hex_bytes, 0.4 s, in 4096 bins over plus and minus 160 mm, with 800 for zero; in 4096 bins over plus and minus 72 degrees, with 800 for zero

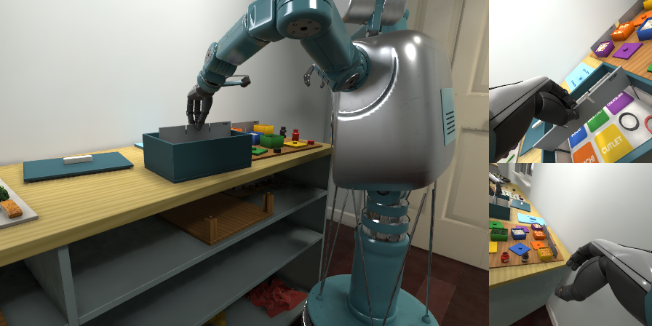R 343 26 1552, -17 95 -28, -98 -15 11, 48, tips 15 15 124, 21 78 126, 4 78 125. L -133 139 905, -11 99 10, 64 15 -75, 0, tips 15 -42 124, 23 -54 125, 6 -53 125. Base. Camera 1068, 1 27 96, 100 -2 0

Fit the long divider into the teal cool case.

8008008008008008007F48008008008008008008008008007FC80C863800800800FFF800800800800800800800800800800800800
